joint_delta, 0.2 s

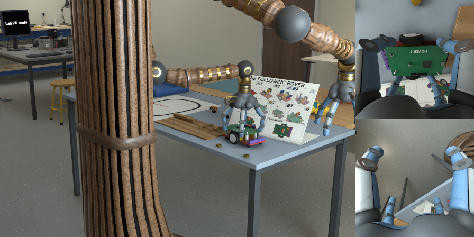R joints 91 70 -108 94 68 -75 -80, 514 -631 968, 0 0 -100, 0 100 0, 195, tips 0 -110 179, 109 0 179, 0 109 179, -109 0 179. L joints -78 19 49 84 -15 -96 -21, 510 -128 845, 1 1 -100, -65 76 0, 141, tips 0 84 179, 78 5 179, -5 -76 179, -77 -2 179. Torso joints 563. Base. Camera -1030 -1512 1467, 61 74 -27, 77 -64 -1

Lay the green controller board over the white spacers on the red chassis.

L501500500499500500499510t500505500i507498500m502492500r492501500 B500500500
